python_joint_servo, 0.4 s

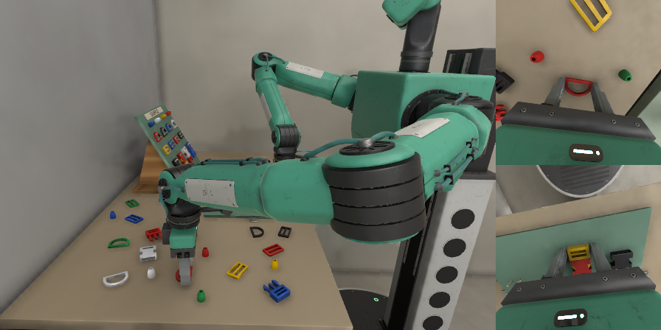R joints 107 22 -126 130 -98 58 106, 375 -81 22, 0 0 -100, 1 100 0, 45. L joints 88 49 -103 92 87 -75 -129, 623 303 14, 0 0 -100, -12 99 0, 49. Torso joints 576. Base. Camera 493 850 453, 0 -95 -33, -100 -1 2
right.servo_j([1.860, 0.390, -2.203, 2.275, -1.705, 1.004, 1.844])
right.gripper.move(0.045)
left.servo_j([1.528, 0.849, -1.797, 1.614, 1.523, -1.309, -2.249])
left.gripper.move(0.049)
torso.move(0.576)
base.move(0.000, 0.000, 0.000)

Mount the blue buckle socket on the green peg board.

right.servo_j([1.905, 0.407, -2.159, 2.261, -1.610, 1.031, 1.757])
left.gripper.move(0.039)
